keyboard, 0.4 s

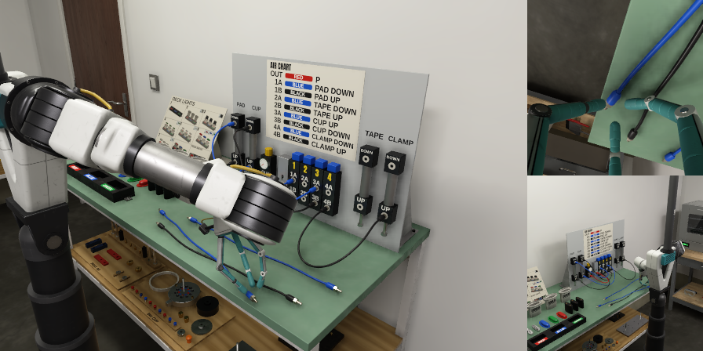R -22 633 801, 35 87 -34, 80 -8 60, 30, tips 0 -21 199, 19 11 199, -19 11 200. Base. Camera 668, 1 38 92, 100 -1 0

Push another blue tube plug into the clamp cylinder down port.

> f14 x13 thumb 0 7 0 index -6 -3 0 middle 6 -3 0
